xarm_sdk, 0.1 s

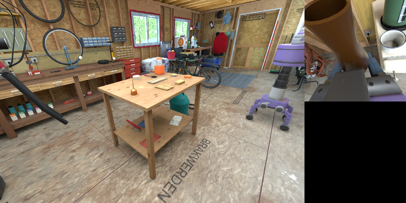R 645 363 1020, 73 33 -60, 19 -94 -28, 64. Base. Camera 25 -2607 1289, -67 61 -42, 69 72 -5
arm.set_servo_cartesian([644.6, 362.7, 1019.7, -155.0, -48.3, -7.6])
arm.set_gripper_position(576)
base.move(0.0, 0.0, 0.0)

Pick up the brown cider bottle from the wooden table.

arm.set_servo_cartesian([666.8, 375.2, 998.0, -143.5, -43.9, -17.9])
arm.set_gripper_position(487)
base.move(0.2, 0.0, 0.0)
